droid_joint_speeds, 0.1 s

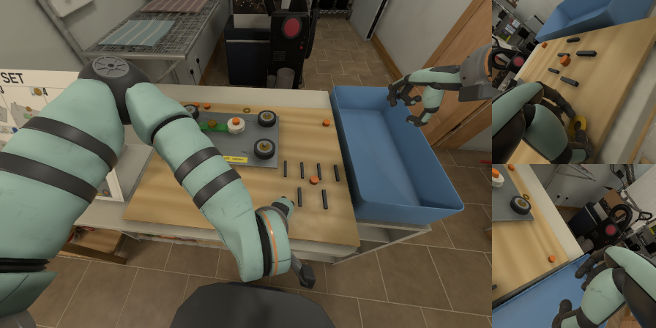R joints 90 90 -60 117 107 -74 55, 527 -254 184, 0 0 -100, 94 34 0, 22, tips 13 16 90, 14 63 91, 5 37 62. L joints 108 27 -95 135 78 -106 153, 336 -37 13, 0 0 -100, -94 34 0, 11, tips 15 -22 91, 15 -55 92, 5 -37 55. Torso joints 163. Base. Head 7 42. Camera 195 9 445, 56 10 -82, 12 -99 -3

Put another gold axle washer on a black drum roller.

[0.00, 0.00, 0.00, 0.00, 0.00, 0.00, 0.00, 0.73, 0.000, 0.000, 0.000, 0.000, 0.000, 0.000, 0.000, 0.000, 0.000, 0.08, 0.11, 0.05, 0.02, 0.16, 0.00, 0.04, 1.00, 0.000, 0.000, 0.000, 0.000, 0.000, 0.000, 0.000, 0.000, 0.000, 0.000, 0.000, 0.000, 0.00, 0.00, 0.00]
